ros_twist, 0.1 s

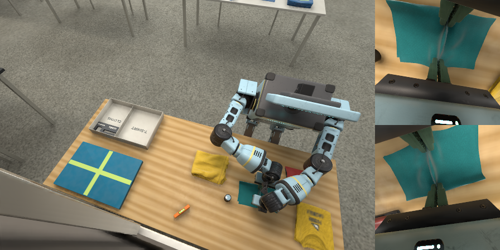R 522 -29 38, 14 1 -99, -1 -100 -1, 4. L 612 -29 36, -14 0 -99, 1 100 0, 4. Base. Camera 908 -321 1136, -51 -19 -84, -32 95 -2

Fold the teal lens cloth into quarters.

right_twist: {linear: {x: -0.023, y: 0.007, z: 0.141}, angular: {x: 0.00, y: 0.00, z: 0.17}}
right_gripper: {position: 0.001}
left_twist: {linear: {x: -0.033, y: 0.028, z: 0.145}, angular: {x: -0.02, y: 0.00, z: 0.09}}
left_gripper: {position: 0.001}
cmd_vel: {linear: {x: 0.000, y: 0.000}, angular: {z: 0.00}}
